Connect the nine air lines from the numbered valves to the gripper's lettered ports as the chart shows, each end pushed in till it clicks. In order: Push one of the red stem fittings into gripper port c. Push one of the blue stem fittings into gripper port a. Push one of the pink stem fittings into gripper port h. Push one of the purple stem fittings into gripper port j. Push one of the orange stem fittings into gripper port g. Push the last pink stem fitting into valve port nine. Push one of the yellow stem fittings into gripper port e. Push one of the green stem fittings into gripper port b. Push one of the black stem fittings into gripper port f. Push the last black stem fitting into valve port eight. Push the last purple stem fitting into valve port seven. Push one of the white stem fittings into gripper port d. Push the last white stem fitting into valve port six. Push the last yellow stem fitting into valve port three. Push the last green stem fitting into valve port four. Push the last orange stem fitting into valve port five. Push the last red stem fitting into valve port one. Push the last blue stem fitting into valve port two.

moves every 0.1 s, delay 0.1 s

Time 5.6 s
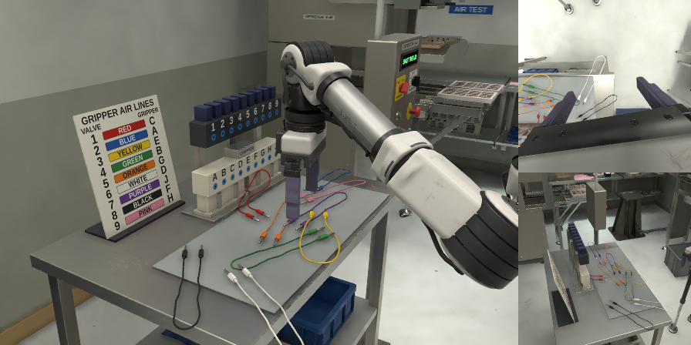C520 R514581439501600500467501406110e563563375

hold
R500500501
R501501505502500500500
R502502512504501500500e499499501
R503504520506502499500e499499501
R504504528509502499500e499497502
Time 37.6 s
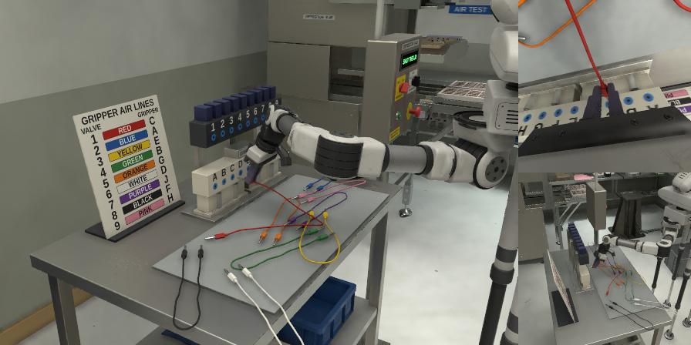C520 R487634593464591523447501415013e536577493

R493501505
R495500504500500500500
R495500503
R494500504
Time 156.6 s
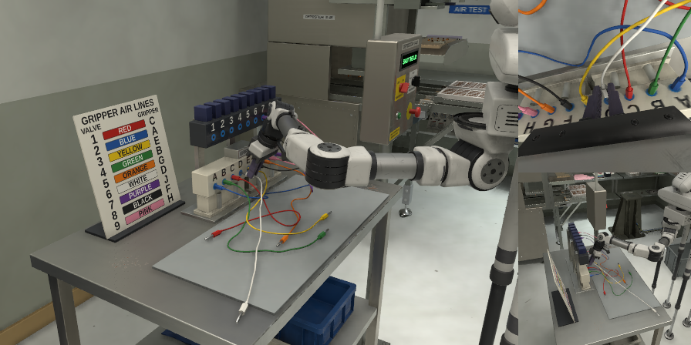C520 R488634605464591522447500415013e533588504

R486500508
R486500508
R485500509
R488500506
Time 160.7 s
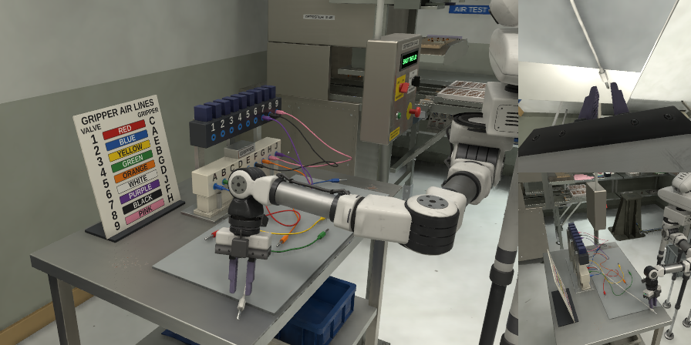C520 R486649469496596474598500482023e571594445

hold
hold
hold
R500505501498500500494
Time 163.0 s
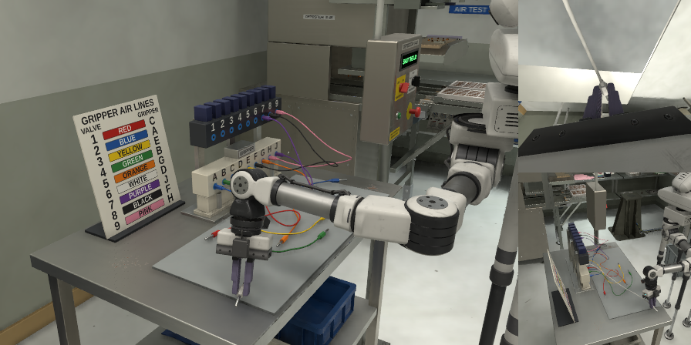C520 R486646470493596472597500476013e571592445

R500432507499519500500e505464500
R502433514500520500500e503467503
R503434521499522500500e505459505
R504440531499523500500e503456509
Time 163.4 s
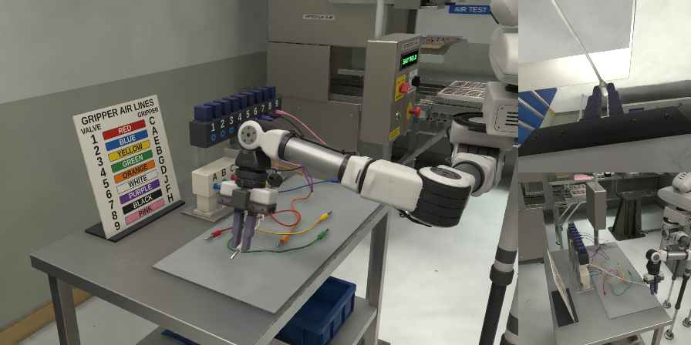C520 R486619473486596474588500452013e573578444

R506445541499524500500e499463512
R508455551499525501500e494475513
R509464558499525501500e490483514
R510474563499524501500e486487516
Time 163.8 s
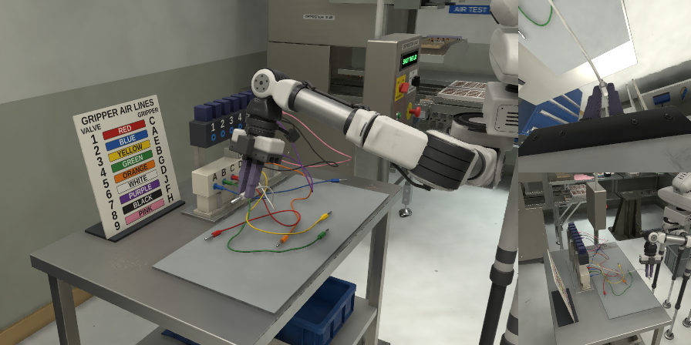C520 R489597488477595479568500426013e573564449

R511483567499522501500e482491518
R512492569499521502500e480494520
R512497569499520502500e478496522
R512500569500519502500e476498525
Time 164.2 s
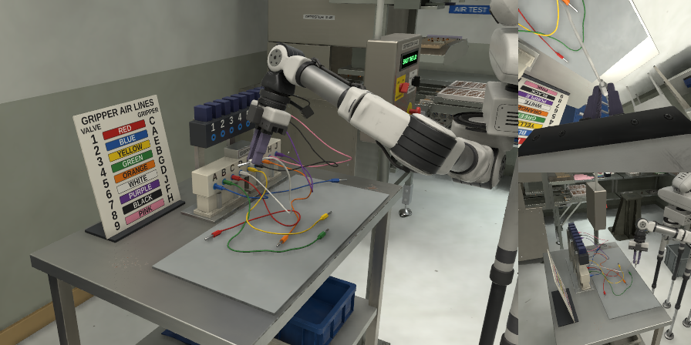C520 R493589514470594486541500409013e566559456

R512500570500519502500
R512501570500519502500
R512501570500519502500
R512501570501519502500
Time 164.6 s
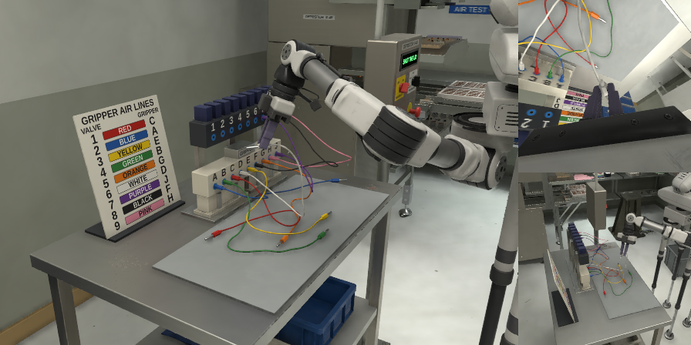C520 R497589542464593494516499401013e556558467

R512500570501520502500
R512500570500520502500e478499543
R512501571500519502500e481497546
R512501571501519502500e483498547
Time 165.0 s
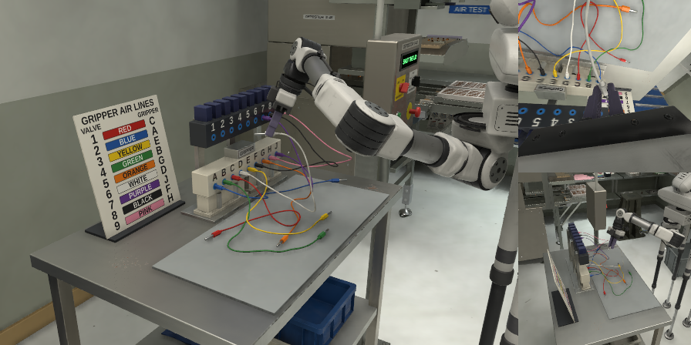C520 R502589570462592504489500401013e545559483

R512500571501519502500e485501548
R512500570501519502500e487502549
R510502569501519502500e490503550
R502508562502516501500
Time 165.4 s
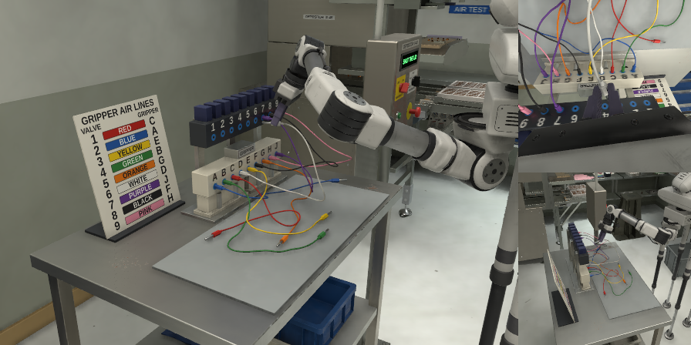C520 R507590599462591514463499407013e539558503

R492514552502512501500
R485517535501506501500
R483516521
R488511508
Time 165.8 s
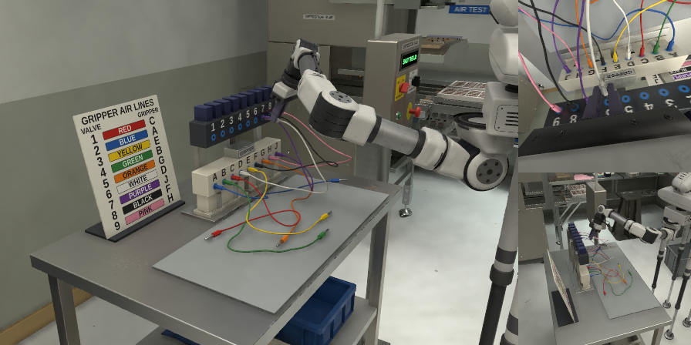C520 R505594620464591522448500415013e536562520

hold
hold
R500500499500501500500
R500500500
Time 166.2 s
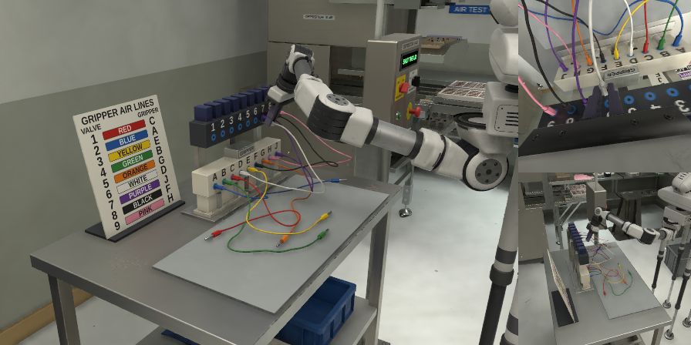C520 R502597622464591522448500415013e536564522

hold
hold
hold
R498499502
R496498504501499501500
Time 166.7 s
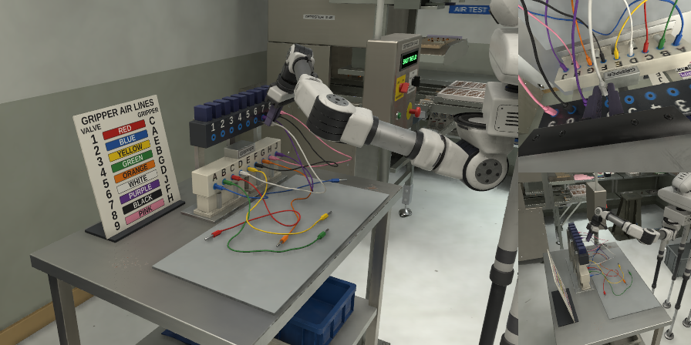C520 R502597622464591522447500415013e536564522

R495498504
R495499503
R494499503
R494500504e501498504
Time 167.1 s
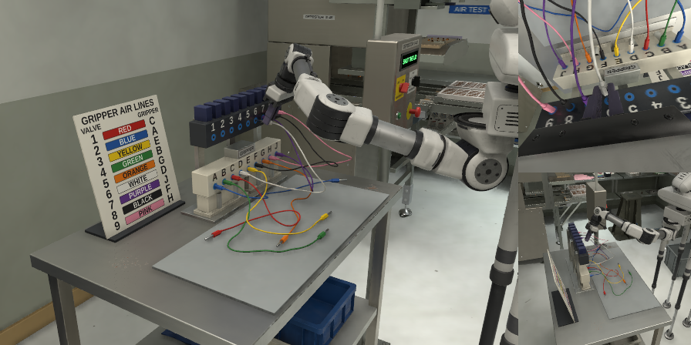C520 R500596623463590523448500415013e536564523

R492500505e501498506
R489500506e501498507
R487499507
R487499508
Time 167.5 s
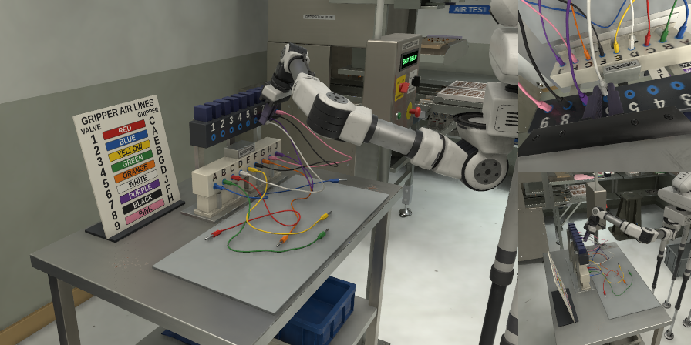C520 R497597625463590523448500415013e536564526

R486500508
R485500509
R487500507
R493500504
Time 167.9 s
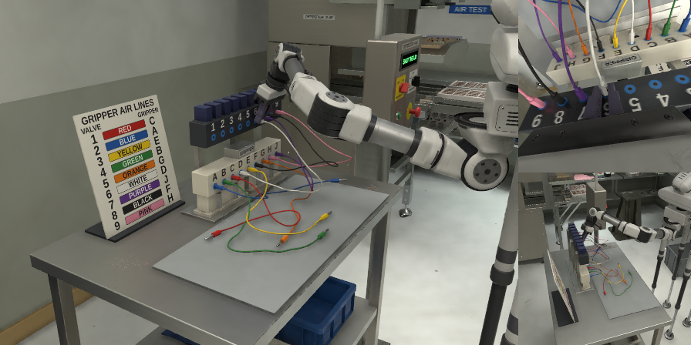C520 R494596628464591522447500415013e536565530

R497500501
R501500499
R502500498
hold
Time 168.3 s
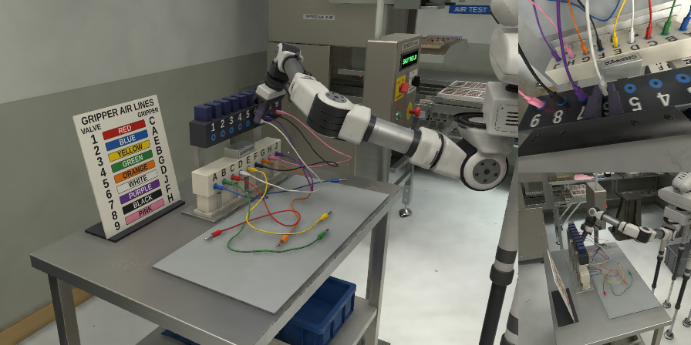C520 R494597628464590522448500415013e536565529

hold
R501499500
hold
hold
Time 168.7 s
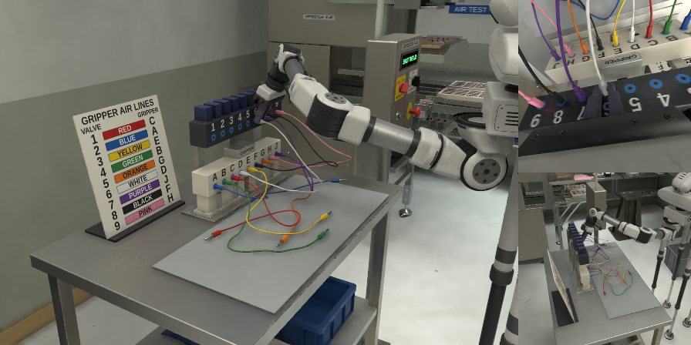C520 R494597628463590523448500415013e536565529

hold
R500500500
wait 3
R500500500500500500515
R500500500500500500511
hold
hold
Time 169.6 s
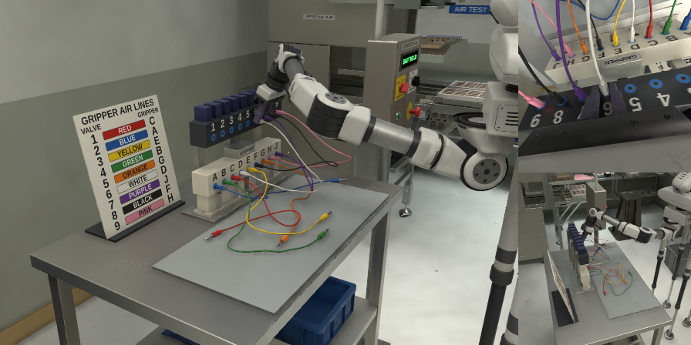C520 R494597628463590523448500415026e536565529

hold
R506494496
R516484490
R528478480501504500500
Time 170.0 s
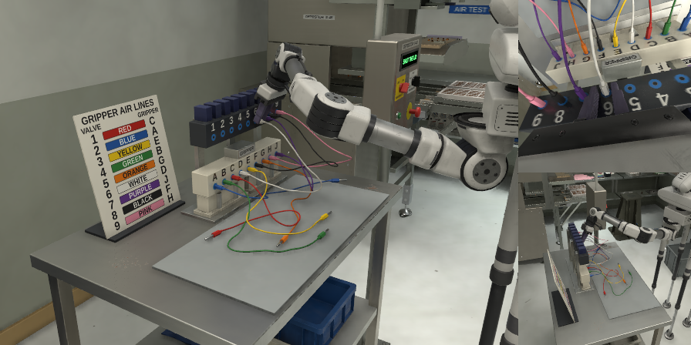C520 R495595627463590523448500415024e536565529

R536479471500510500500e502490462
R541491461500520500497e500502447
R543506454499530500500e500516437
R542521451499536500500e500533434
